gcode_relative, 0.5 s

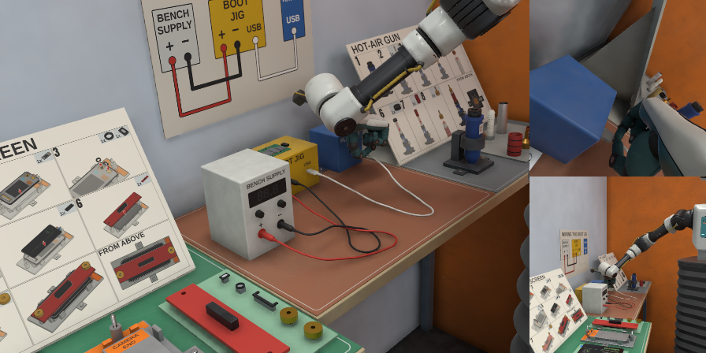R 53 -708 37, -15 -6 -99, -90 -41 16, 0, tips 16 39 107, 19 53 109, 7 45 64, -10 43 56, -22 42 52. Base. Camera 563 357 514, -23 -89 -40, -95 28 -9

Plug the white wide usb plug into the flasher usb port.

G91 G1 X4.8 Y-7.2 Z0.6
M100 (thumb) 0.0 1.1 -1.5
M100 (index) 0.5 -1.4 -1.4
M100 (middle) 0.0 0.6 -1.0
M100 (ring) 0.3 0.2 -0.9
M100 (base) 0.0 0.2 0.0
